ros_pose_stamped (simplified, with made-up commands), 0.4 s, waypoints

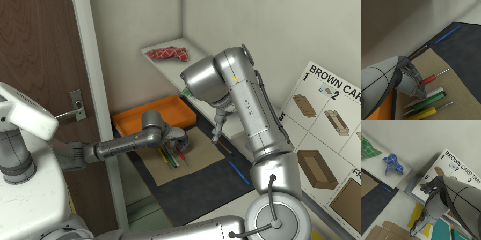R 566 -92 499, 0 0 -100, 100 0 0, 104, tips 9 -10 133, 25 112 135, 7 113 135, -11 113 131. L 631 306 42, 0 0 -100, -100 1 0, 0, tips 18 -41 122, 19 -63 123, 7 -48 70, -11 -46 62. Base. Camera 96 -624 1108, 39 67 -64, 86 -51 -1
right_pose: {position: {x: 0.5660, y: -0.0921, z: 0.4986}, orientation: {x: -0.707, y: -0.707, z: 0.001, w: 0.001}}
right_gripper: {position: 0.1037}
right_thumb: {thumb_x: 0.0088, thumb_y: -0.0100, thumb_z: 0.1331}
right_index: {index_x: 0.0249, index_y: 0.1123, index_z: 0.1349}
right_middle: {middle_x: 0.0065, middle_y: 0.1127, middle_z: 0.1353}
right_ring: {ring_x: -0.0114, ring_y: 0.1131, ring_z: 0.1313}
left_pose: {position: {x: 0.6308, y: 0.3064, z: 0.0420}, orientation: {x: -0.705, y: 0.709, z: -0.002, w: 0.001}}
left_gripper: {position: 0.0000}
left_thumb: {thumb_x: 0.0181, thumb_y: -0.0412, thumb_z: 0.1225}
left_index: {index_x: 0.0191, index_y: -0.0634, index_z: 0.1231}
left_middle: {middle_x: 0.0068, middle_y: -0.0483, middle_z: 0.0698}
left_ring: {ring_x: -0.0107, ring_y: -0.0456, ring_z: 0.0620}
base: {forward: 0.0000, left: 0.0000, turn_left: 0.000}

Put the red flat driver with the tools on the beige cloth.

right_pose: {position: {x: 0.5661, y: -0.0923, z: 0.4986}, orientation: {x: -0.707, y: -0.707, z: 0.001, w: 0.001}}
left_pose: {position: {x: 0.6077, y: 0.3413, z: 0.0375}, orientation: {x: -0.710, y: 0.704, z: 0.000, w: -0.002}}
left_thumb: {thumb_x: 0.0176, thumb_y: -0.0459, thumb_z: 0.1212}
left_index: {index_x: 0.0195, index_y: -0.0594, index_z: 0.1214}
left_middle: {middle_x: 0.0068, middle_y: -0.0476, middle_z: 0.0704}
left_ring: {ring_x: -0.0106, ring_y: -0.0452, ring_z: 0.0622}
base: {forward: 0.0000, left: -0.0001, turn_left: 0.000}
